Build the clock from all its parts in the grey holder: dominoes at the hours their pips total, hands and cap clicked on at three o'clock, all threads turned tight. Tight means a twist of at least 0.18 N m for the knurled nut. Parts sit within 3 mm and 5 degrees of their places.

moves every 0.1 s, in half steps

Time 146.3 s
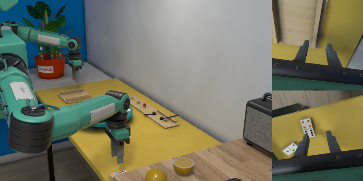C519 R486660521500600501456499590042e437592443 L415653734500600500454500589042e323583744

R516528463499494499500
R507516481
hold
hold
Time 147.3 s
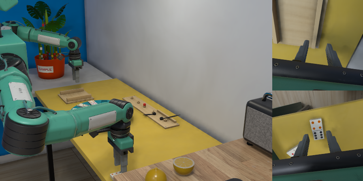C519 R488664516500600500454500589042e435592443 L415653734500600500454500589042e323583744

hold
hold
R494514497
R490528496
R493534496
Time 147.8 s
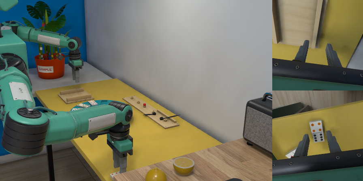C519 R488667516500600500454500589042e435592443 L415653734500600500454500589042e323583744

R496530499500502500500
R497518500
hold
hold
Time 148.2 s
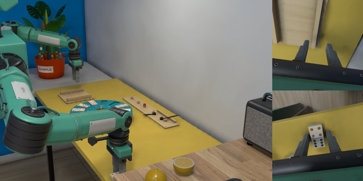C519 R487672516500600500454500589042e436591443 L415653734500600500454500589042e323583744

hold
hold
R500498500500500500474
hold
hold
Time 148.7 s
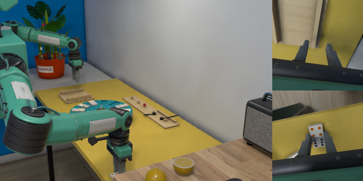C519 R487671516500600500454500589029e436591443 L415653734500600500454500589042e323583744

hold
R499496499
R499482499
R499466501500502500500
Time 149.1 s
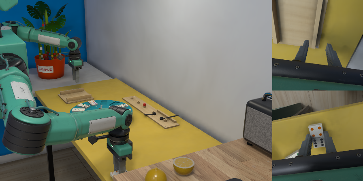C519 R487669516500600500455500589029e435592443 L415653734500600500454500589042e323583744

R496442510500512500500
R495422523500524500500
R490414543500534500500
R487418562500542500500
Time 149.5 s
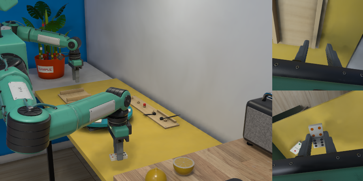C519 R486653522500600500473500596029e436591443 L415653734500600500454500589042e323583744

R483444584499544501500
R481472601500542503500
R480490611501540501500
R477496611503538500500e599462579
